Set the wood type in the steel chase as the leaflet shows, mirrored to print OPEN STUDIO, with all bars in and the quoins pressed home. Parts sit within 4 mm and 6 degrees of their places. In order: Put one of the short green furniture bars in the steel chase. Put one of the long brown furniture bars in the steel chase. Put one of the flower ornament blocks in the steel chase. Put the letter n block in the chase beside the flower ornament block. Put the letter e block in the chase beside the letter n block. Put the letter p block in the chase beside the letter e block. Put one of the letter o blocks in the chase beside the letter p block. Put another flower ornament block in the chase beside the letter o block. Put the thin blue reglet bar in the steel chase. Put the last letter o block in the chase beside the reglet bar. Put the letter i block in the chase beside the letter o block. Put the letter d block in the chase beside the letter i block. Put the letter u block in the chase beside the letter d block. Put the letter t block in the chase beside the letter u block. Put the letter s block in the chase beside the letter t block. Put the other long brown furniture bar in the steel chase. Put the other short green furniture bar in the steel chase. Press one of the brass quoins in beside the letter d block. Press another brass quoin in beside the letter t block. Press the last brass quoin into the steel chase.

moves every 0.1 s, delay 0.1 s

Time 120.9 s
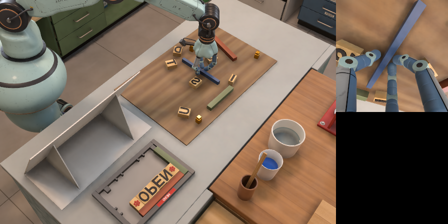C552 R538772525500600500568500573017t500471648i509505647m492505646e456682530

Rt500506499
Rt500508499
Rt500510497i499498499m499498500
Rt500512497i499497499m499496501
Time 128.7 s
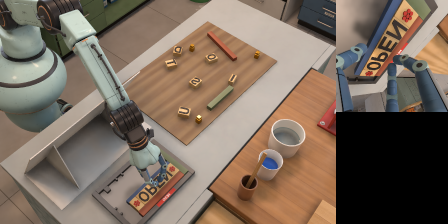C552 R493762393532591472571458444036t500442647i509505647m491505646e426666471

R506490515503504503500
R513482532507509507500
R517485544509513509500
R520492550512517510500
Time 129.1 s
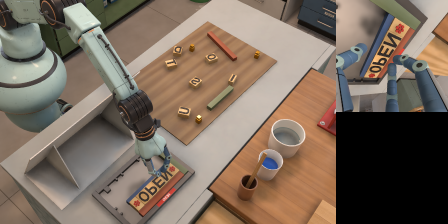C552 R497758402523594476568467435036t500442647i509505647m491505646e428664474

R520497552513519510500
R521499554514521509500
R521499554514523507500
R520499555513525505500
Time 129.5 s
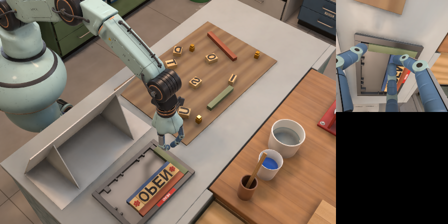C552 R505756425505599490548489413036t500442647i509505647m491505646e436667482

R519500555508525503500
R519499554503526501500
R519499556501527500500
R520499556500527499500
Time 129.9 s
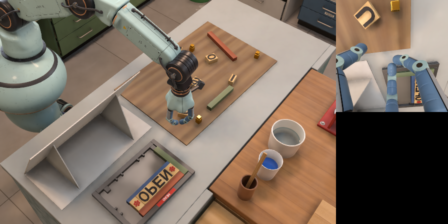C552 R512756449500600499512499401036t500442647i509505647m491505646e442668491

R520500556500528500500
R519499554501527500500
R519500555501527499500
R519499555500527499500
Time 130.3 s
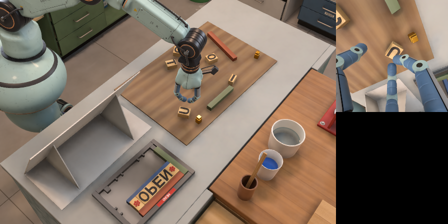C552 R521756474500600499470499404036t500442647i509505647m491505646e445665504

R519499553499526500500
R520500555499526501500
R520501555499524501500
R520500555499522501500
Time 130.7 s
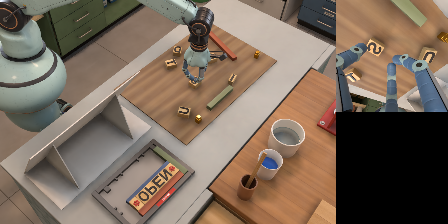C552 R529756498498600498436498423036t500442647i509505647m491505646e449666517

R519500555500521500500
R518501553501519499500
R518502553502517498500
R517505549501513498500
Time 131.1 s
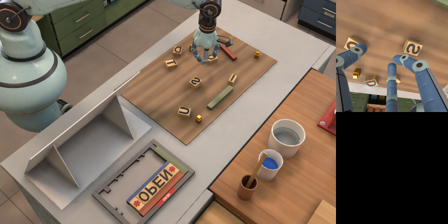C552 R537756522498600499416497446036t500442647i509505647m491505646e453673528

R514510539501508499500
R509513524501504499500
R504509512
R501503503
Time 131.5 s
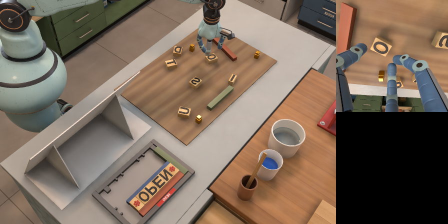C552 R542760537499600500411499455036t500442647i509505647m491505646e456683535

hold
hold
R500512500
R499524501
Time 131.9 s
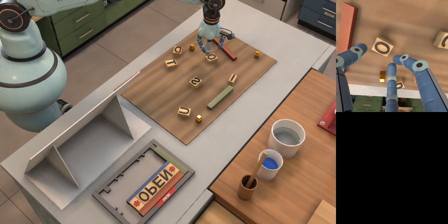C552 R542761537500600500411500455036t500442647i509505647m491505646e456684535

R499526501
R500519500500500499500
R500511500
hold
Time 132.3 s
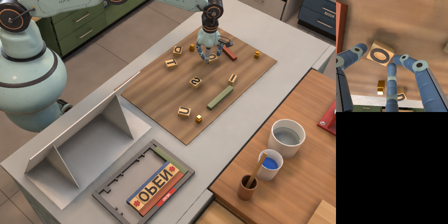C552 R541771538500600500411500455036t500442647i509505647m491505646e457687536

hold
R500500500
Rt500511500
hold
hold
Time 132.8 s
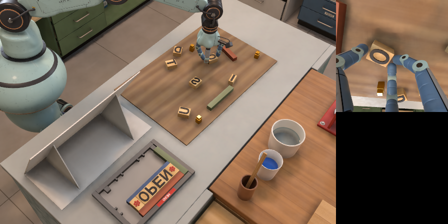C552 R541771538500600500411500455033t500447647i509505647m491505646e457687536

Rt500506500i499500499
Rt500508500i499498499
Rt500510499i499497498m501498500
Rt500511498i499496498m501496500
Rt500511498i499494498m502494500
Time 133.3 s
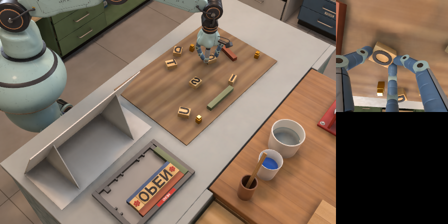C552 R541771538500600500411500455030t500453647i509507647m491507647e457687536

Ri498492498m502492499
Ri498490498m502491498
hold
hold
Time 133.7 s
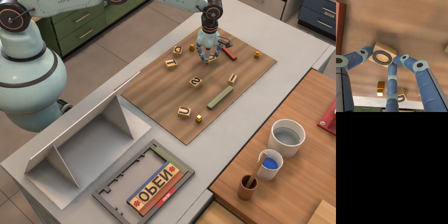C552 R541771538500600500411500455029t500452647i509506647m492506648e457687536

R497481491500499500500
R493464480500496501500
R486467463499489501500
R481482449499483501500
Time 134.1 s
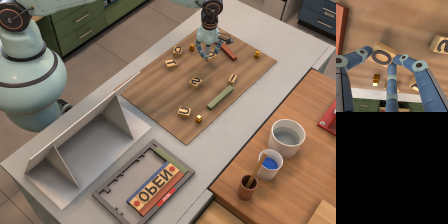C552 R539761532500600500413500451029t500452647i509505647m492505648e456681534

R479491444500479501500
R478495443500475501500
R478497443500472500500
R478498441500470500500
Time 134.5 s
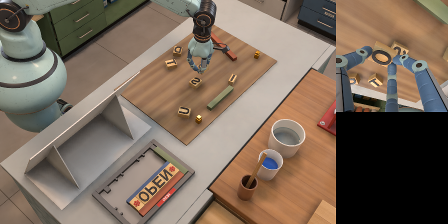C552 R530758507500600499435499424029t500452647i509505647m492505648e451668524

R478498441500469500500
R478499441500467500500
R479499443500467500500
R479499443500466501500
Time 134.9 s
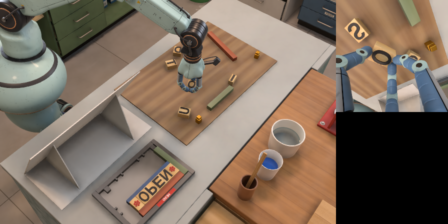C552 R521757481501600500477500403029t500452647i509505647m492505648e446663511

R478499442500466501500
R479500443499467500500
R478500442496468499500
R478500443494470498500
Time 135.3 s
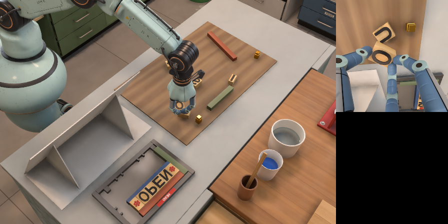C552 R512757455501600499527499404029t500452647i509505647m492505648e442664498

R478500443492472497500
R478501444491474495500
R478502445491477494500
R479505447492481494500
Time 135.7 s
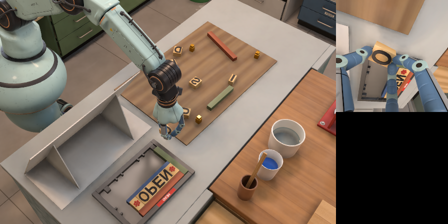C552 R503757430509599490563486423029t500452647i509505647m492505648e436662488

R484512459494488496500
R490517474497495498500
R495512488499498499500
hold
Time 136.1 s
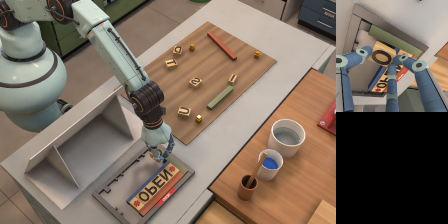C552 R497763414517598485573478435029t500452647i509505647m492505648e432664479

hold
hold
hold
hold
R500506499500501499500
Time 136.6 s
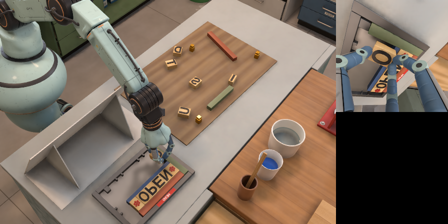C552 R497763414517597485573477435029t500452647i509505647m492505648e431664479

R500512498
R500515498500501499500
R500513500
R500508501
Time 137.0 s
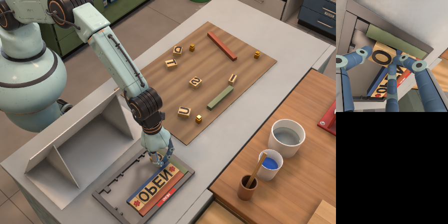C552 R497768413518597485572477434029t500452647i509505647m492505648e432666478

R501504501
R502502500
R503501499
hold
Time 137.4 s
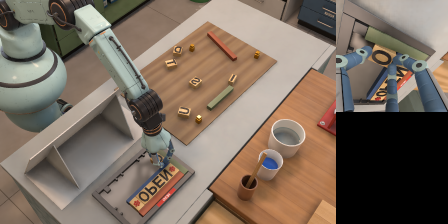C552 R498769414518597485572476434029t500452647i509505647m492505648e433668478

hold
hold
Rt500485500i499500499m500500498
Rt500477498i499500498m498501498
Rt500472496m496502499
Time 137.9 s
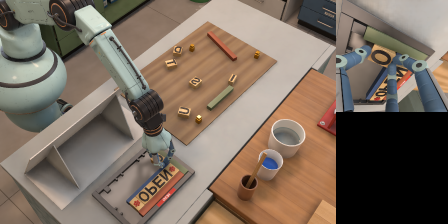C552 R498769413518597485572477434032t500446647i508504647m492504647e433668477

Rt500491499i500501500m498501500
Rt500507501m501500500
Rt500514502i501500501m502499500
Rt500511501
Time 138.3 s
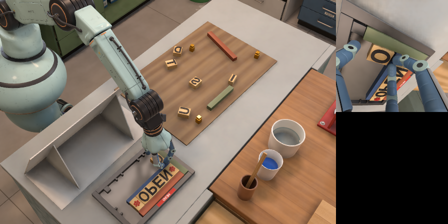C552 R498770413518597485572476434042t500434646i508505646m490505646e433668477

hold
hold
hold
R502498498
R504497497
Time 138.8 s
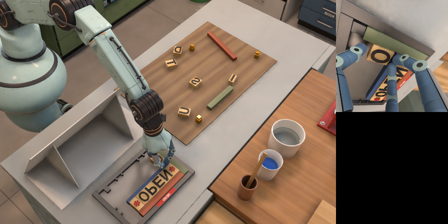C552 R498769413518597485572476434036t500441646i509505646m491505646e433668477

R505498496500499501500
R505499496
hold
R501500499
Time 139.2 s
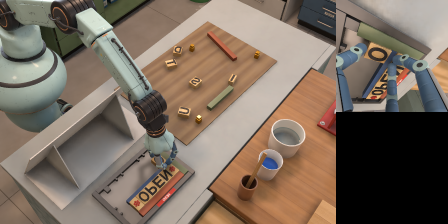C552 R500769412517597485572477435036t500441646i509505646m491505646e434671476

hold
hold
R498499501500500499500
R496497503501501499500
R496493503
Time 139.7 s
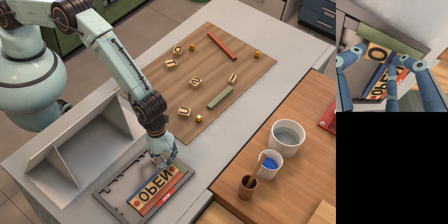C552 R500768412518597485572477435036t500441646i509505646m491505646e433670476

R497489500500499500500
R495479495500492501500
R491472491502484502500
R487477486502473504500
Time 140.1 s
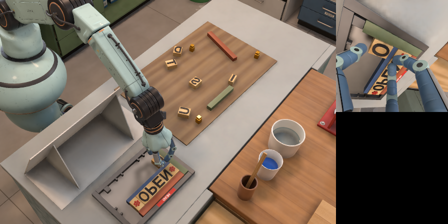C552 R498763412518597486575477438036t500441646i509505646m491505646e431667477

R485487484502466505500
R484493483502462506500
R485495484502462506500
R486497486501462506500
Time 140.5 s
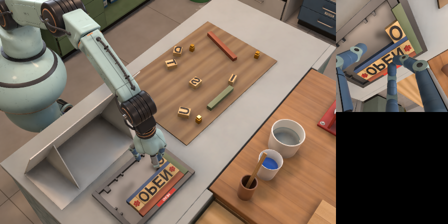C552 R492755405515599497597484479036t500441646i509505646m491505646e428670470

R486497486500462506500
R485498485498462506500
R483498484497462505500
R482497483497464505500
